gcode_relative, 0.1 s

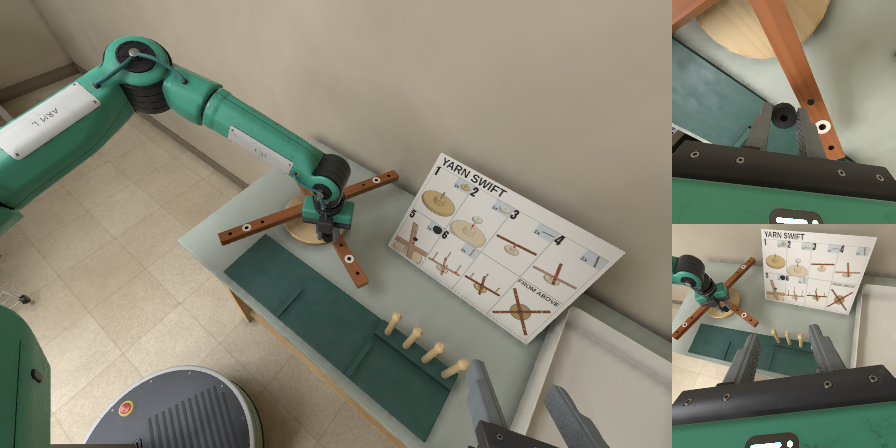R 637 -229 491, 54 54 -64, 71 -70 0, 56. L 672 191 125, 0 -1 -100, 80 -60 0, 27. Base. Camera 477 -186 779, 29 50 -82, 89 -45 4

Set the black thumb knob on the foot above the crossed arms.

T2 G91 G1 X3.7 Y13.2 Z5.0 A0.0 B0.0 C9.2 S0.4
